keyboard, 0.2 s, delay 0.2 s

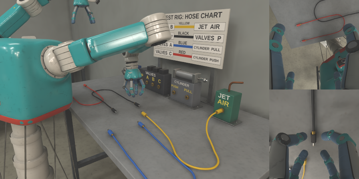R -2 325 922, 9 99 -13, 97 -12 -21, 41, tips 0 -27 123, 27 0 123, 0 27 124, -27 0 123. L -285 -24 1138, 0 100 0, 90 0 -44, 126, tips 0 73 123, 73 0 123, 0 -73 123, -73 0 123. Base. Camera 385, 0 31 95, 100 1 0

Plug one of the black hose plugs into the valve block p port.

R> d2 f18 s5 x1
